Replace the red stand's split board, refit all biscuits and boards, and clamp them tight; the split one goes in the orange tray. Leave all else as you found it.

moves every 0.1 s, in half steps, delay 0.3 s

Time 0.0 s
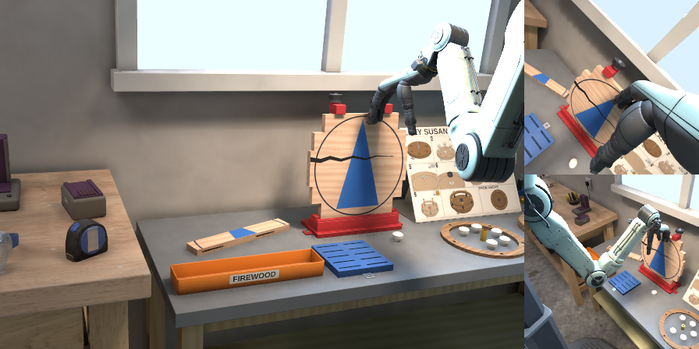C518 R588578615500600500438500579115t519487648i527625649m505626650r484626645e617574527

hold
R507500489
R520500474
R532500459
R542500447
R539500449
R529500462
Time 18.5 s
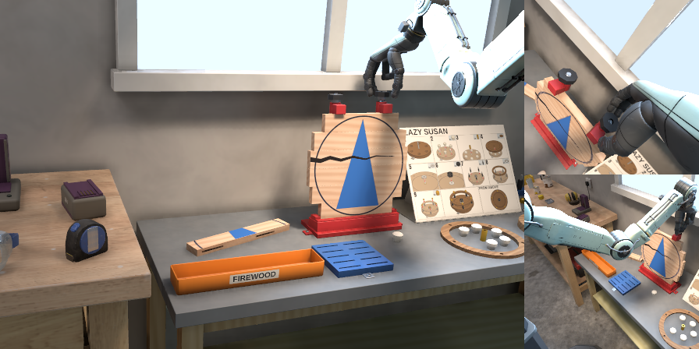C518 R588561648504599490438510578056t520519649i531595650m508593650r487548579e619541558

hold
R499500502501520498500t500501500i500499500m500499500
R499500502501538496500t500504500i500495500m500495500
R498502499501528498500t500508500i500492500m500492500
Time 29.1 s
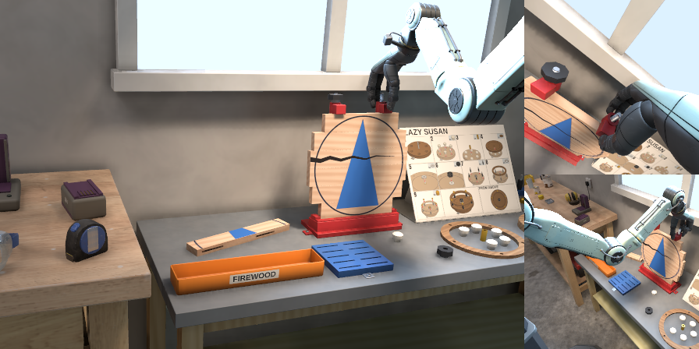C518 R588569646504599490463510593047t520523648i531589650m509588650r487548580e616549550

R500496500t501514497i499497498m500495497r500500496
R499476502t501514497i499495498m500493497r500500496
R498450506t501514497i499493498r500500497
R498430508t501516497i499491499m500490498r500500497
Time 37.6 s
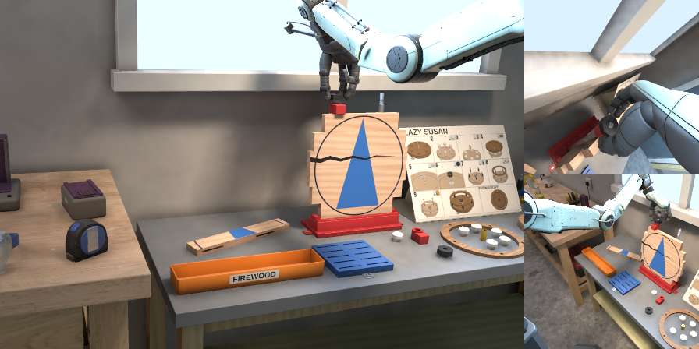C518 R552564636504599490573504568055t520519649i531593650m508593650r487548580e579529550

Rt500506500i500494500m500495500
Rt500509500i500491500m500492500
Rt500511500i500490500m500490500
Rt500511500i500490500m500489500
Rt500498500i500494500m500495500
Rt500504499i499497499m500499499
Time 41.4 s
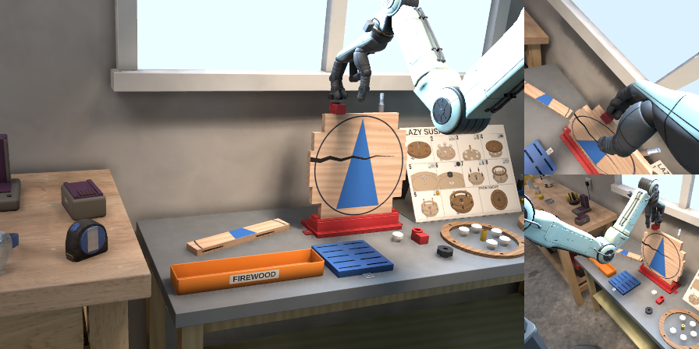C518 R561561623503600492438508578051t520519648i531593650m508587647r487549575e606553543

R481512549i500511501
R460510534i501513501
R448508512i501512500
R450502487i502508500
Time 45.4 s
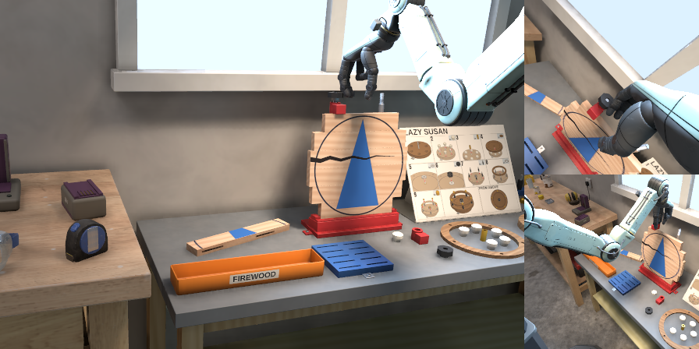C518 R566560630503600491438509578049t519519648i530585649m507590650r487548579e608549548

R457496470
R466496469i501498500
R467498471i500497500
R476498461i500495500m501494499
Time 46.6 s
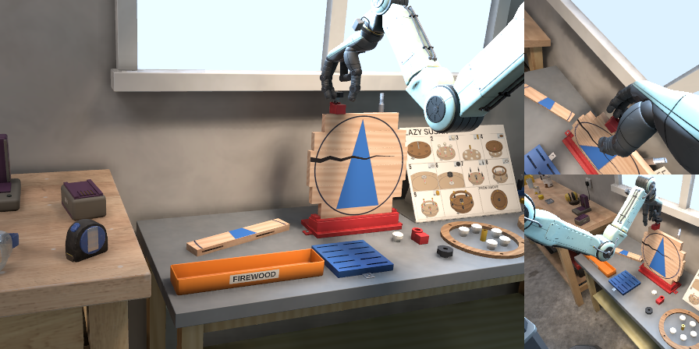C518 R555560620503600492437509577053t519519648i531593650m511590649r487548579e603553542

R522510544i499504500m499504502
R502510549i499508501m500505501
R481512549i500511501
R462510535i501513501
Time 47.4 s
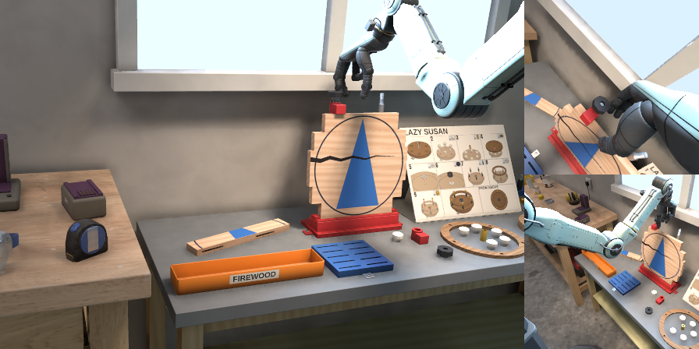C518 R564561635503599490439510578053t519519648i529592650m508592650r487548579e606546551

R487500509i500496500
R489502515i499496500
R490500512i499496500
R494500505
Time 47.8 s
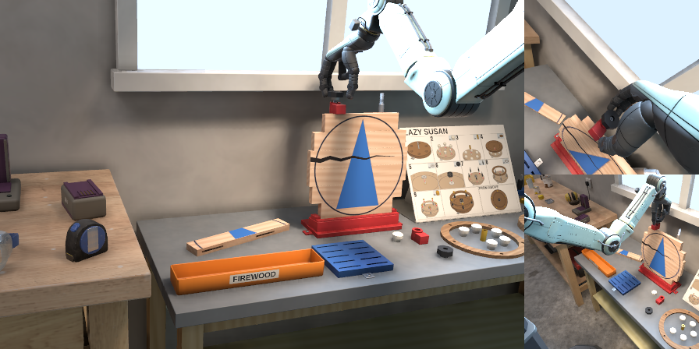C518 R554561633504600491438510578058t519519648i532598650m508595650r487548579e602545549

hold
hold
hold
hold
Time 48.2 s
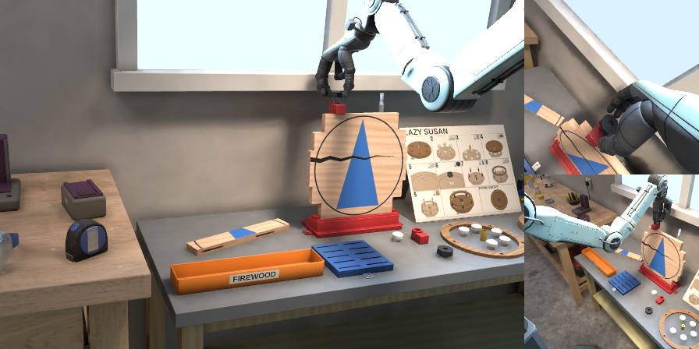C518 R552562636504599490438510578054t519519648i531593650m508593650r487548579e601543551

R500500500501526498500t500503500i500497500m500497500
R500500500501548496500t500506500i500493500m500493500
R498500499501536496500t500509500i500490500m500490500
R496500501t500511500i500489500m500489500
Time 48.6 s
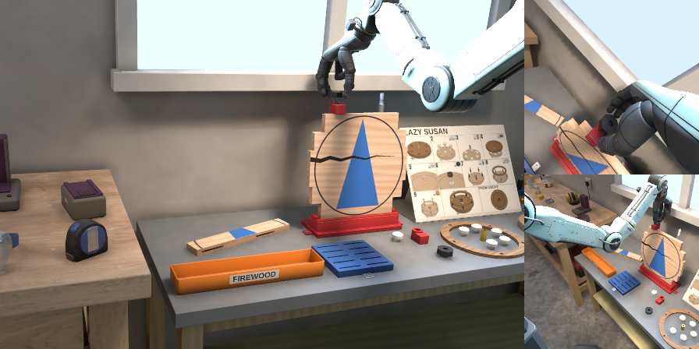C518 R552562636504599491438510578054t519519648i531593650m508593650r487548579e601543551

Rt500509500i500495500m500495500
Rt500501499i500499499m500499499
Rt501507498i499497499m500497498r500500498
Rt501513496i499494498m500494497r500500496
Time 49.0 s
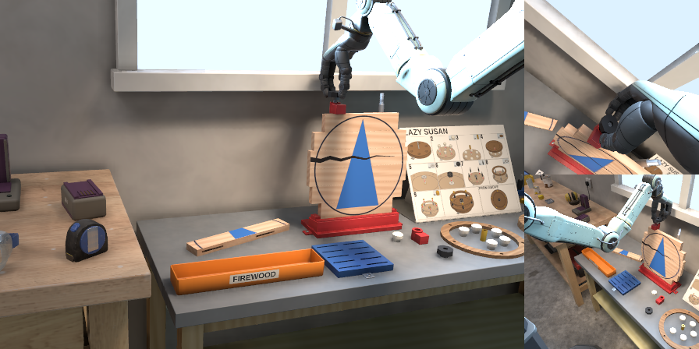C518 R552562636504599490459510591037t519527649i531583650m508583650r487548579e598545549

R500500500t501515497i499493499m500493498
R500498500500494500500t501515497i499491498m500492498r500500496
R500498500499486502500r500500497
R502498501499478502500r500500497
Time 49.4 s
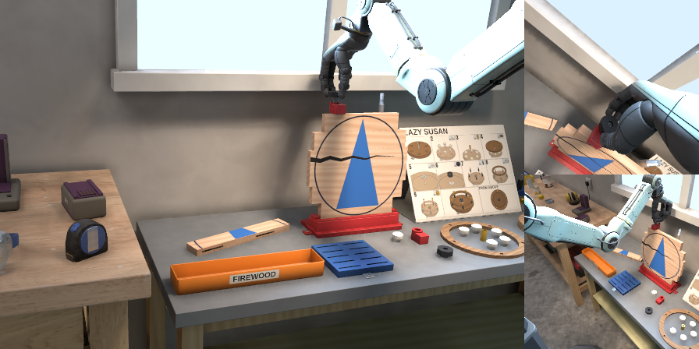C518 R552562636504599490459510590036t520528648i531583650m508583649r487549577e598545549

R502498501499472504500r500501497
R500496500499472504500
R499492502499476502500r500501497
R499476502499486502500
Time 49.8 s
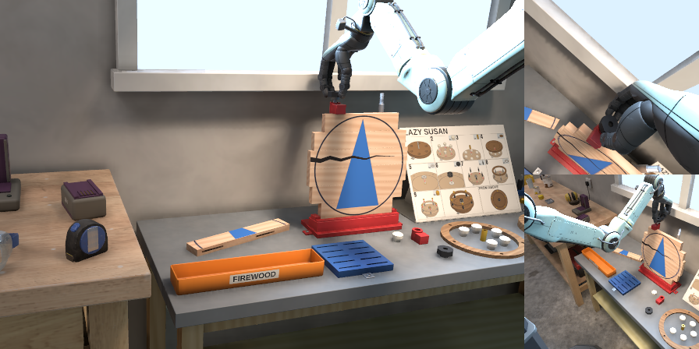C518 R552562636504599490450510586035t519528648i531582650m508582650r487549573e599544550

R502458501r500501497
R513456485
R528470463500504500500
R543500440502506501500
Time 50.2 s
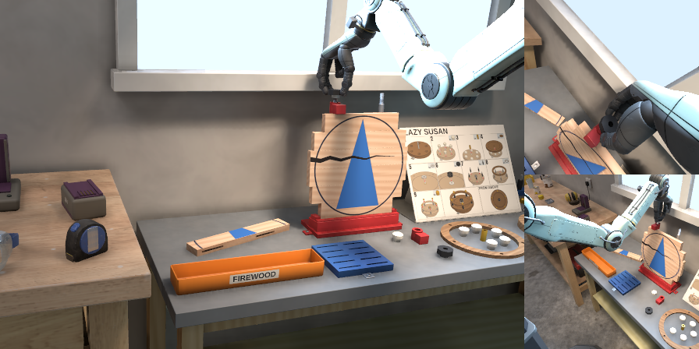C518 R552560636504599490436510576035t520528648i531582650m508582650r487550570e601541552

R556530425502506501500
R560554426500508500500
R559568436500508500500
R555582450500508500500
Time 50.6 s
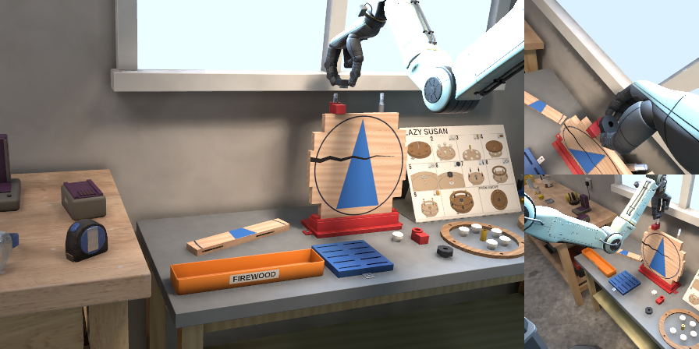C518 R557553629503600492437508577035t519528648i531582650m508582650r487551568e603546550

R552592459501510498500
R551594463501510498500
R548592465502508501500
R548590465502508501500
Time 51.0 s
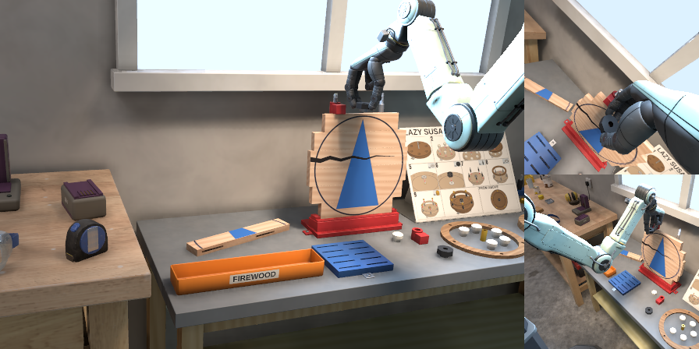C518 R569565616502600493441506580035t519528648i531582650m508582650r487551568e612562534

R548592465502508499500
R548592465502508499500
R548590465502508501500
R548590465502508501500
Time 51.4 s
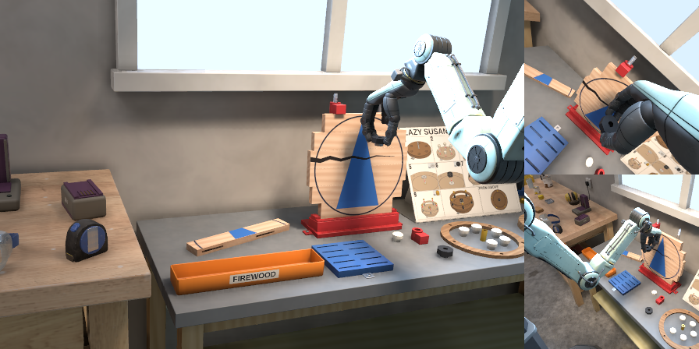C518 R581588607501600495447505585035t519528648i531582650m508582650r487551568e620573516

R550590465502510499500
R550592465502510499500
R548592465502508501500
R548590465504508501500
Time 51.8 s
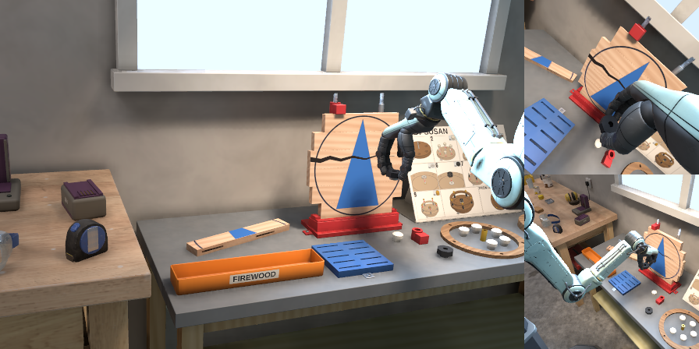C518 R592609600501600496453504588035t519528648i531582650m508582650r487551568e627579498

R548590466504508499500
R546590466502508499500
R541588469502508501500
R527578479502506501500
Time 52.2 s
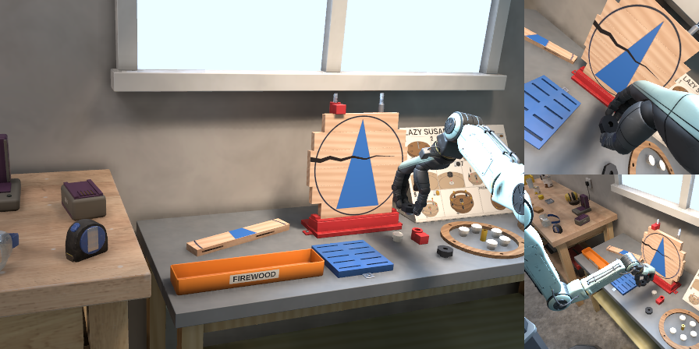C518 R602627593500600497458502591035t519528648i531582650m508582650r487551568e630581483

R516564490
R506544495
R501524498
R500508500
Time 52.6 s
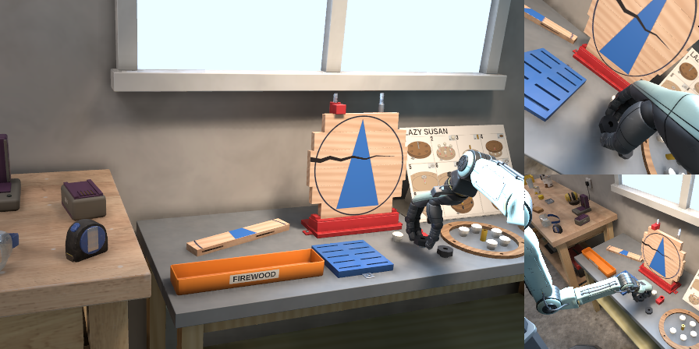C518 R612648586499600499464500593035t519528648i531582650m508582650r487551568e631581474

hold
hold
hold
R500500500500502500500t502512498i499494499m500495498r500501500
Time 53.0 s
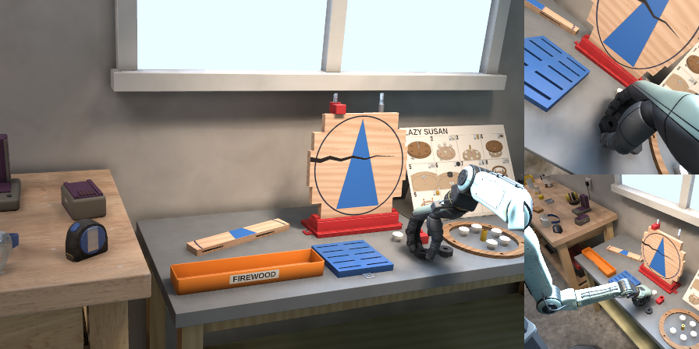C518 R613655585500600499464500593035t519528648i531582650m508582650r487551568e631581475

Rt500504500i500498500m500498500
Rt500499500i500501500m500501500r500499500
Rr500499500
Ri500501500m500501500
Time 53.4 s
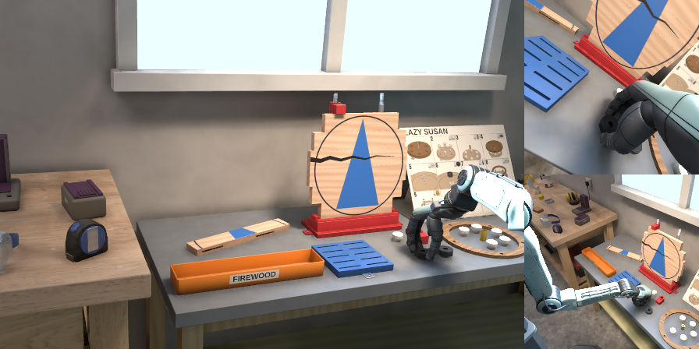C518 R613655585500600500465500594035t520528648i531582650m508582650r487551567e631581475

R500496500t500499500i500501500m500501500
R500478500t500497500i500503500m500503500
R498458501t500493500i500507500m500508500r500499503
R494440505t500491500i500510500m500511500r500499506
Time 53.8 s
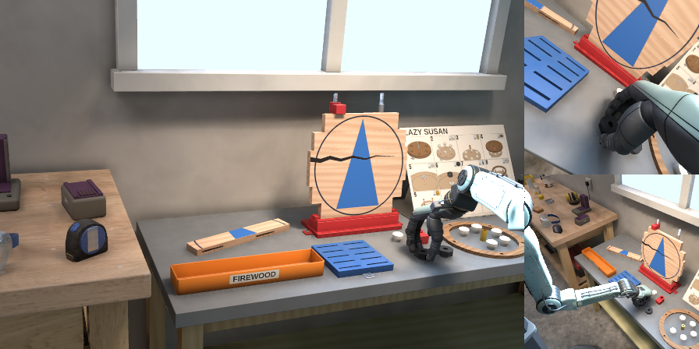C518 R613655585500600500465500594039t519526648i531584650m508584650r487550568e631581474

R488428511t500491500i500510500m500510500r500498509
R477420522498498499500t500495500m500506500r500499507
R463414533m500503500r500500505
R457412539498500499500r500500503
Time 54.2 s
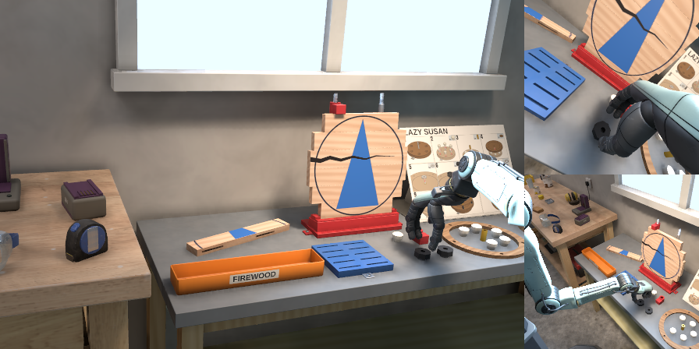C518 R612644586500600500465500594056t519518648i531593650m508593650r487549572e631581474

R454412540496500499500
R454412540
R457412539498500499500
R457412539498500499500
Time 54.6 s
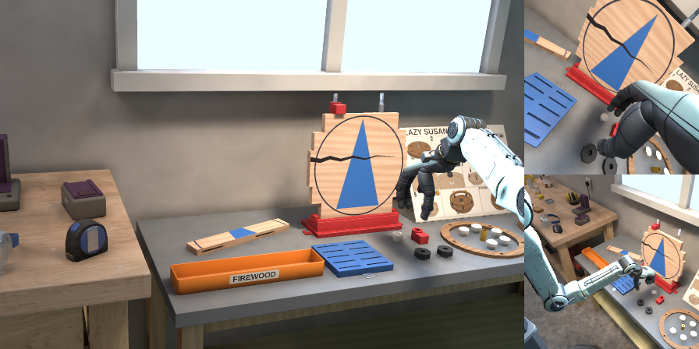C518 R604625593501600499464501593064t519515648i531597650m508598650r487548579e630581481

R455412539496500499500
R455412539
R457412539
R457412539498500501500
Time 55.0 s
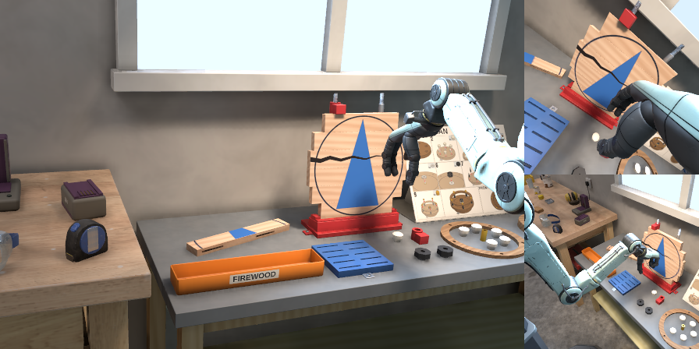C518 R595608601501600498464503593064t519515648i531597650m508598650r487548579e627579496

R457412539
R454412540498498499500
R456412541496498499500
R457412539
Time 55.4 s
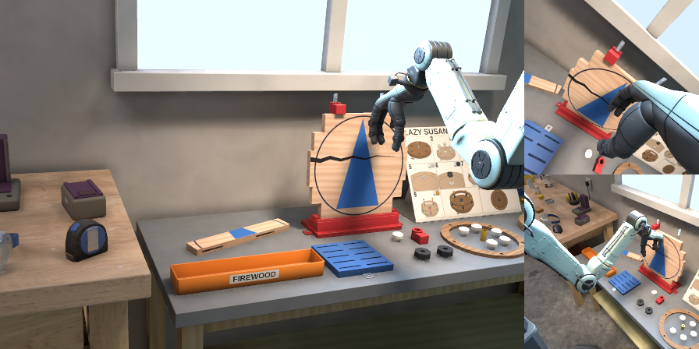C518 R584586610501600495465505593064t519515648i531597650m508598650r487548579e620573514

R455412539498500499500
R454414540
R449422543498500499500
R443450550498500499500
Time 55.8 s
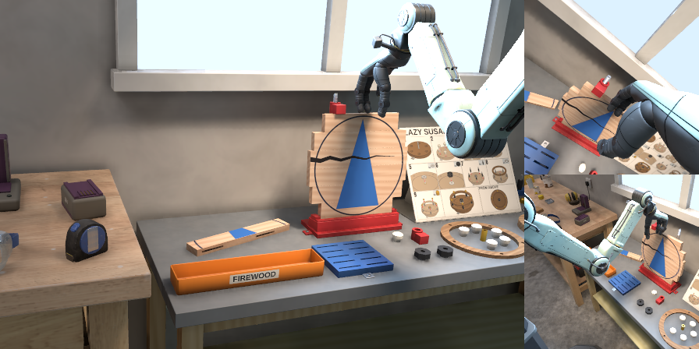C518 R574566619502600493464507593064t519515648i531597650m508598650r487548579e612563532

R438480554498500499500
R449502545
R466514529500500500500
R485512514
